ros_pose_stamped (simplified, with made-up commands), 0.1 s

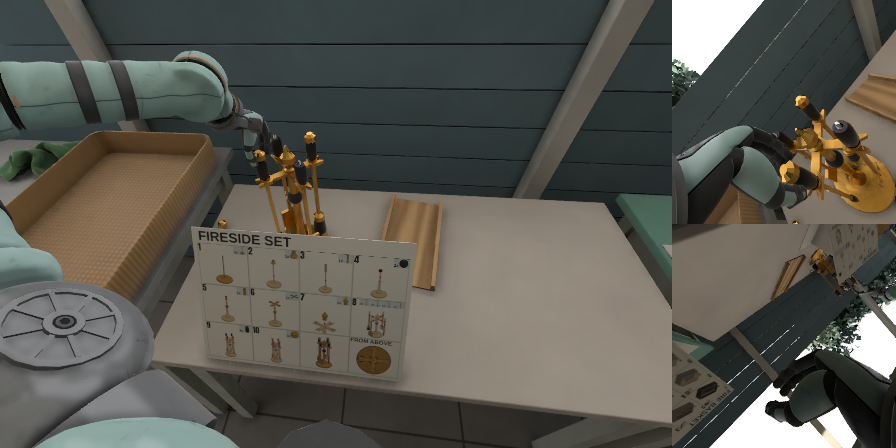R 460 -438 318, 97 -26 -2, 26 96 -5, 16, tips 13 25 105, 20 54 105, 6 53 105. L 460 466 335, -1 0 -100, -95 -32 1, 34, tips 13 -16 105, 20 -62 106, 5 -62 105. Base. Head 32 44. Camera 101 44 700, 56 38 -74, 53 -85 -4
right_pose: {position: {x: 0.4596, y: -0.4375, z: 0.3178}, orientation: {x: 0.075, y: 0.709, z: -0.110, w: 0.693}}
right_gripper: {position: 0.0158}
right_thumb: {thumb_x: 0.0128, thumb_y: 0.0252, thumb_z: 0.1046}
right_index: {index_x: 0.0198, index_y: 0.0540, index_z: 0.1054}
right_middle: {middle_x: 0.0057, middle_y: 0.0534, middle_z: 0.1052}
left_pose: {position: {x: 0.4597, y: 0.4662, z: 0.3349}, orientation: {x: 0.814, y: -0.581, z: -0.004, w: 0.006}}
left_gripper: {position: 0.0339}
left_thumb: {thumb_x: 0.0126, thumb_y: -0.0158, thumb_z: 0.1047}
left_index: {index_x: 0.0201, index_y: -0.0623, index_z: 0.1057}
left_middle: {middle_x: 0.0050, middle_y: -0.0624, middle_z: 0.1051}
base: {forward: 0.0000, left: 0.0000, turn_left: 0.000}
head: {pan: 0.559, tilt: 0.760}

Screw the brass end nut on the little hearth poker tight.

right_pose: {position: {x: 0.4598, y: -0.4375, z: 0.3178}, orientation: {x: 0.075, y: 0.709, z: -0.110, w: 0.693}}
right_gripper: {position: 0.0157}
right_thumb: {thumb_x: 0.0125, thumb_y: 0.0252, thumb_z: 0.1048}
right_middle: {middle_x: 0.0056, middle_y: 0.0537, middle_z: 0.1052}
left_pose: {position: {x: 0.4607, y: 0.4676, z: 0.3367}, orientation: {x: 0.922, y: -0.387, z: -0.001, w: 0.003}}
left_gripper: {position: 0.0294}
left_thumb: {thumb_x: 0.0126, thumb_y: -0.0198, thumb_z: 0.1047}
left_index: {index_x: 0.0201, index_y: -0.0583, index_z: 0.1057}
left_middle: {middle_x: 0.0050, middle_y: -0.0604, middle_z: 0.1051}
base: {forward: -0.0001, left: 0.0000, turn_left: 0.000}
head: {pan: 0.557, tilt: 0.760}
